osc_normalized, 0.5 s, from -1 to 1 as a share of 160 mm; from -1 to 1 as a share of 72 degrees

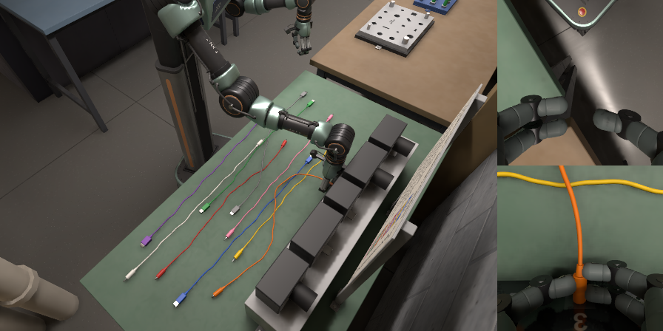R 595 -323 28, 5 1 -100, 28 96 2, 4, tips 0 -12 128, 12 9 130, -12 10 131. L 332 280 90, 0 0 -100, -64 77 0, 23, tips 0 21 129, 12 -19 130, -12 -19 130. Base. Camera 541 -941 954, -20 53 -82, 94 33 -2

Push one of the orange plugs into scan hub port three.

[-0.021, 0.004, -0.005, 0.000, 0.000, 0.000, 1.00, 0.000, -0.079, 0.035, 0.000, 0.079, 0.029, 0.000, 0.073, 0.030, 0.002, -0.001, 0.000, 0.000, 0.000, 0.000, 0.63, 0.000, 0.000, 0.000, 0.000, 0.000, 0.000, 0.000, 0.000, 0.000, 0.002, -0.001, 0.000]
